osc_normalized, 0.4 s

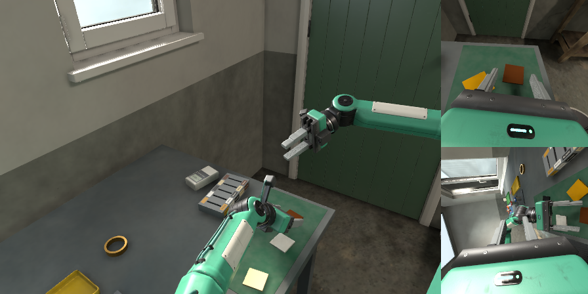R 472 -461 227, 49 82 -29, -8 -29 -95, 36. L 451 -429 27, -26 -78 -57, -95 32 0, 72. Camera 258 248 685, 44 -73 -52, -87 -49 -5

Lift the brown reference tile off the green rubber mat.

[0.000, 0.000, 0.000, 0.000, 0.000, 0.000, 0.34, 0.002, 0.000, -0.066, 0.000, 0.000, 0.000, -0.31]
